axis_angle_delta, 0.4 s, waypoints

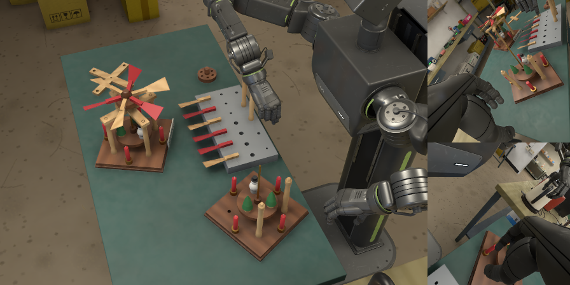R 307 -14 207, -2 2 -100, -26 96 3, 14, tips 13 21 105, 12 59 105, 5 36 61, -8 34 56, -18 33 50. L 295 372 264, 0 0 -100, -71 70 -1, 36, tips 12 -15 104, 18 -63 105, 3 -64 105, -10 -64 102, -23 -66 92. Base. Camera 764 866 1233, -21 -62 -75, -94 33 -1

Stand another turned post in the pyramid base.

right position: -2.0 -16.5 0.5; rotation: -0.04 -0.06 1.00 21.4; gripper: 1.3; thumb: 0.0 0.0 0.0; index: 0.0 0.0 0.0; middle: 0.0 0.0 0.0; ring: 0.0 0.0 0.0; little: 0.0 0.0 0.0
left position: 0.0 -0.1 0.0; rotation: 0.97 0.24 -0.03 0.1; gripper: 3.6; thumb: 0.0 0.0 0.0; index: 0.0 0.0 0.0; middle: 0.0 0.0 0.0; ring: 0.0 -0.1 0.0
base: 0.0 0.0 0.0
